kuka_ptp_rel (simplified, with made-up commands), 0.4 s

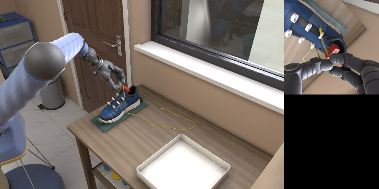R joints 143 33 -122 125 -67 0 128, 745 -155 194, 59 -5 -81, 54 76 35, 0, tips 0 -8 159, 15 4 160, -15 4 161. Torso joints 398. Base. Camera 374 -1256 961, 33 74 -59, 91 -42 -2

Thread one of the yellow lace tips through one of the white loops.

PTP_REL {A1 -0.47, A2 0.31, A3 -0.20, A4 0.94, A5 0.09, A6 -0.96, A7 0.55}
GRIP(0.2)
